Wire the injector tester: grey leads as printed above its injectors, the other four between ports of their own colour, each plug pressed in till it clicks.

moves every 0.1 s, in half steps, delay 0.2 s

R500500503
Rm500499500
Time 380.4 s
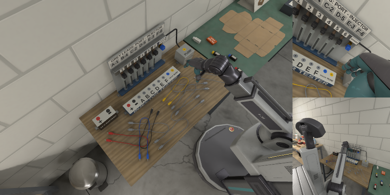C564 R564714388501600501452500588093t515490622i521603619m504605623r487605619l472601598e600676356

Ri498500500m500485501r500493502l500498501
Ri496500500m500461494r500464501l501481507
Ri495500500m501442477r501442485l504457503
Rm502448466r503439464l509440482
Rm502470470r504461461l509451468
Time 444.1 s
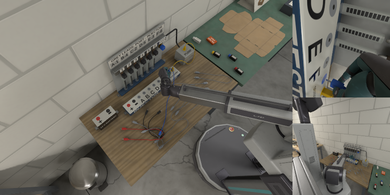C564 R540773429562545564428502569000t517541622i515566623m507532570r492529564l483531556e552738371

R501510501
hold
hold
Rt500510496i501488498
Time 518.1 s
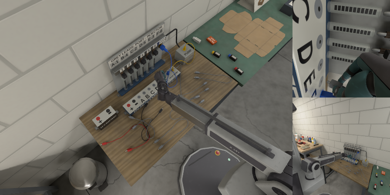C564 R531772421555552565428489569000t518543622i515566623m507533571r492529564l483531556e542737355

R500494497480500492500
R500496497484500493500
R500498500
hold
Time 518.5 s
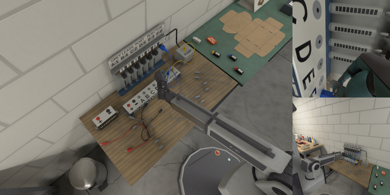C564 R531772421556555562428495569000t518543622i515566623m507533571r492529564l483531556e541733356

hold
R501506504
R501512507501500501500
R501514507
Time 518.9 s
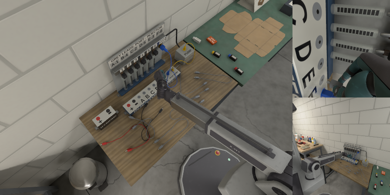C564 R531771421557556560428499569000t518543622i515566623m507533571r492529564l483531556e541732357

R501510504
R501508501t499520491i504477494
R503508500
R504510501
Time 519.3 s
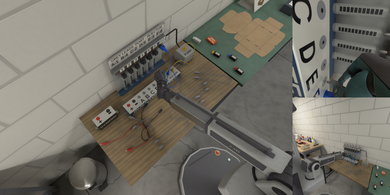C564 R531774421557556560428498569000t518543622i515566623m507533571r492529564l483531556e541734357

R503510503
R503510503
hold
hold
